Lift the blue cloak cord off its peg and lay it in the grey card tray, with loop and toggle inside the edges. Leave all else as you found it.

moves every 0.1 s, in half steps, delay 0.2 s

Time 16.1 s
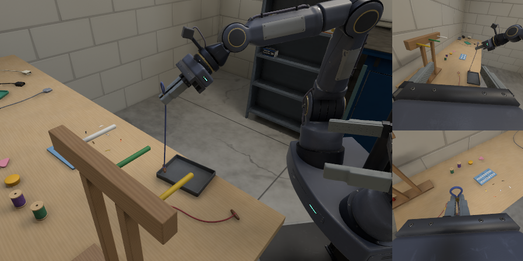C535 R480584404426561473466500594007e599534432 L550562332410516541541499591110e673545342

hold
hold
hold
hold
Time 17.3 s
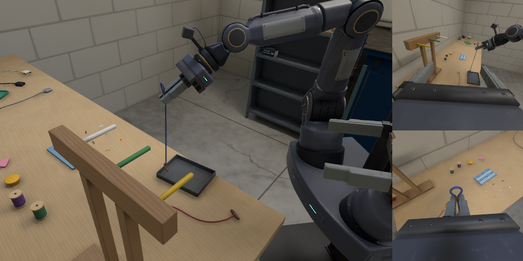C535 R480584404426561473466500594007e599534432 L550562332410516541541499591110e673545342

hold
hold
hold
hold
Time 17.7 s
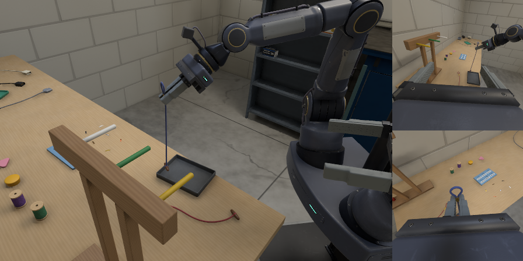C535 R480584404426561473466500594007e599534432 L550562332410516541541499591110e673545342

hold
hold
R502500502
R502512500500500498500
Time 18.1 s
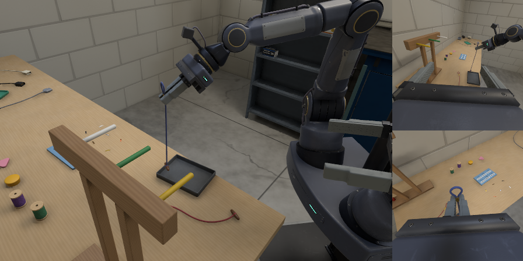C535 R480584404426561473466500594007e599534432 L550562332410516541541499591110e673545342

R502528500
R510534502502500498500
R518534503502500496500
R522536491500498496500
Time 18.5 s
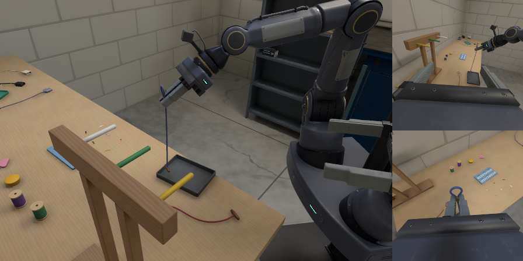C535 R480588404426562473466500594007e599534432 L550562332410516541541499591110e673545342

R523540477500496496500
R522546463502494498500
R522552451502490498500
R532554459500488496500
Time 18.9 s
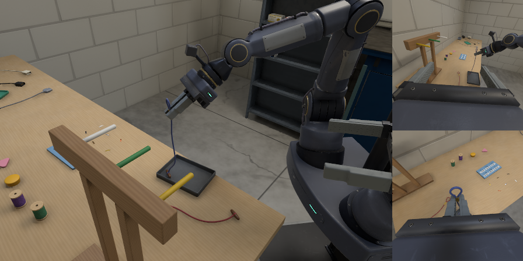C535 R484597400429565472464500593007e599535430 L550562332410516541541499591110e673545342

R541556474500488496500
R550556494500488498500
R550558510500488498500
R543558526502488496500
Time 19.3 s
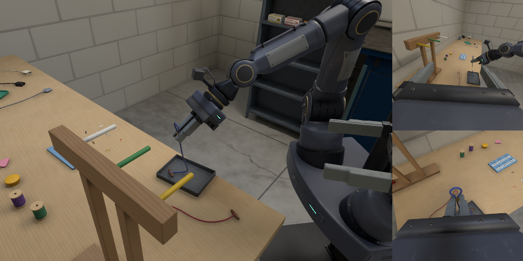C535 R492609392433566467456500590007e597534434 L550562332410516541541499591110e673545342

R533558535502488496500
R523558537500488496500
R510556540500490496500
R498554538502490498500
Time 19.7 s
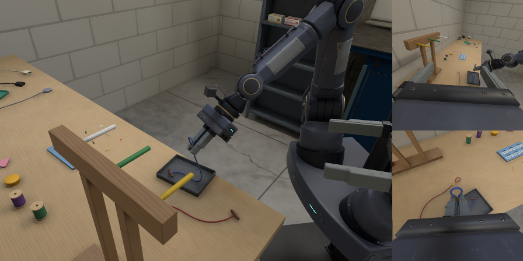C535 R500622398437568462448500586007e589533450 L550562332410516541541499591110e673545342

R493554534502488498500
R489550530502490496500
R487546523500492496500
R487544518500494498500
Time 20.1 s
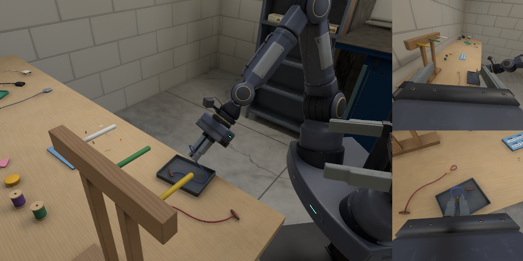C535 R499634406441570459442500581007e576538465 L550562332410516541541499591110e673545342

R486538511500496498500
R490530504502498498500
R494524500502498498500
R496514500
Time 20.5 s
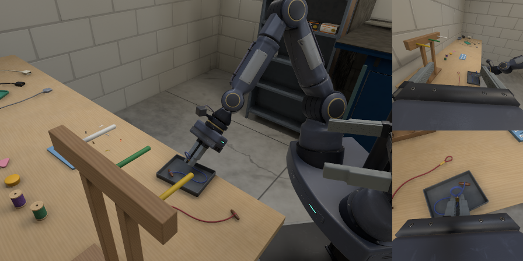C535 R496643409445571457439500579007e566544470 L550562332410516541541499591110e673545342

hold
hold
hold
R502498500500500500517
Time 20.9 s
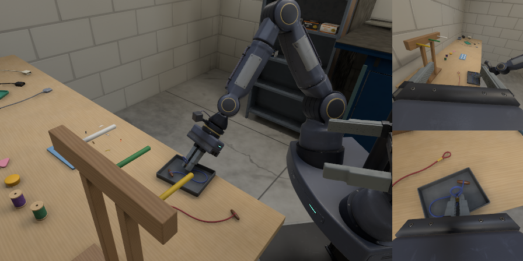C535 R495646409445572457438500579007e564546470 L550562332410516541541499591110e673545342

hold
hold
hold
hold
hold
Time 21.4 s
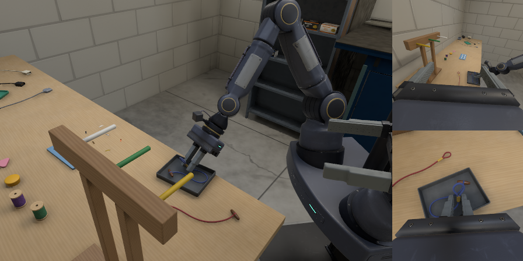C535 R495646408445572457438500579024e565545470 L550562332410516541541499591110e673545342

R504496502
R508488504
R514476513
R521460521498500502500
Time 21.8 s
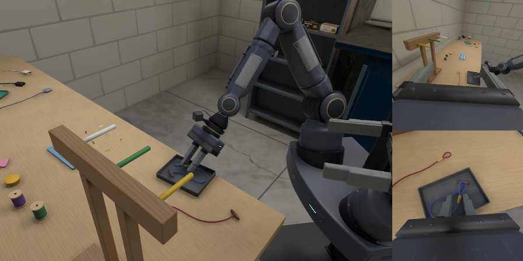C535 R496645409445572457438500579024e566545470 L550562332410516541541499591110e673545342

R531444527496500504540
R539430538496500504540
R542422546498500504540
R542416548498500504540
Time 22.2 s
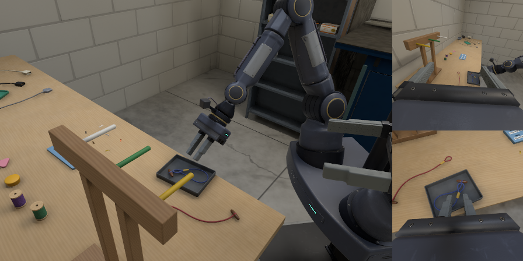C535 R503632416444569455438500579038e579539476 L550562332410516541541499591110e673545341

R534428541496500504529
R523452529
R511476516
R504492506
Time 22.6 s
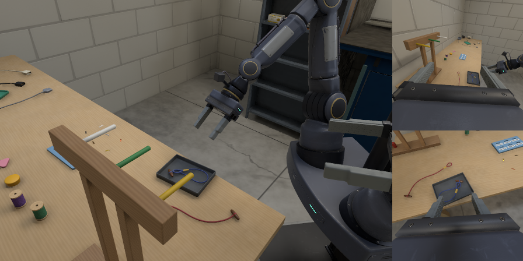C535 R509619424442567454438500579068e599534480 L550562332410516541541499591110e673545341

R502498502
R502500500500500502500
hold
hold
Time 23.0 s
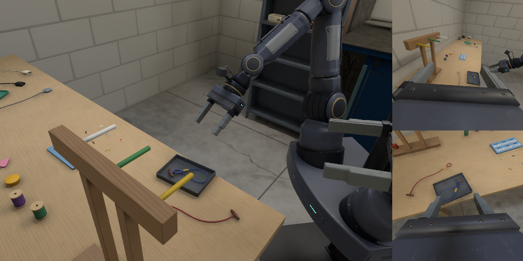C535 R509618424441567454438500579075e600534481 L550562332410516541541499591110e673545341

hold
hold
hold
hold
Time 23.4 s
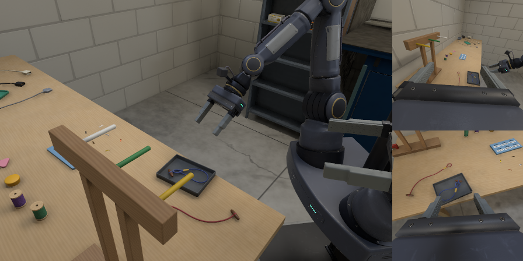C535 R509618424441567454438500579075e600534481 L550562332410516541541499591110e673545342

hold
hold
hold
hold
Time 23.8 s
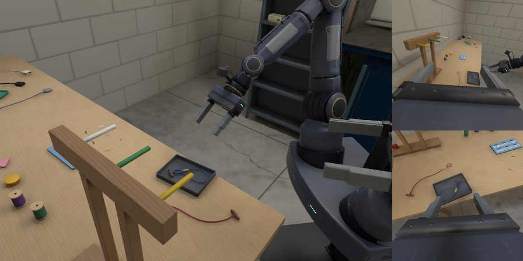C535 R509618424441567454438500579075e600534481 L550562332410516541541499591110e673545342

done
